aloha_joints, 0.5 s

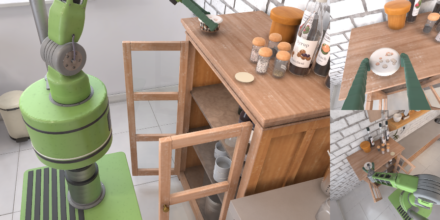R joints -30 18 110 108 -29 -84, 739 212 1317, 76 -10 -65, -13 -99 0, 114. Torso joints 155. Camera 136 -1078 1898, 23 75 -62, 96 -28 2
[-0.519, 0.307, 1.916, 1.879, -0.507, -1.464, 0.82, 0.155]

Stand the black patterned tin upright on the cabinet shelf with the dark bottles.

[-0.521, 0.296, 1.913, 1.902, -0.514, -1.488, 0.76, 0.155]
